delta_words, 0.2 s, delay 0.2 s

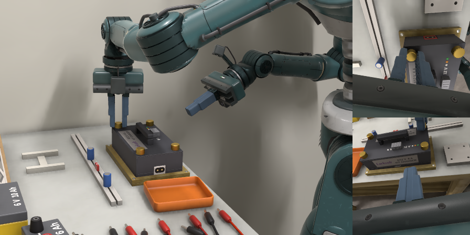R 47 352 1179, -78 47 -42, -48 -1 88, 0. L -123 372 1136, -1 100 1, 100 1 9, 16. Base. Camera 451, 1 30 95, 100 -3 0

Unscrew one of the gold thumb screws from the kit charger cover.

R right 0 open 1 L left 1 down 1 away 1 open 15 B500500500
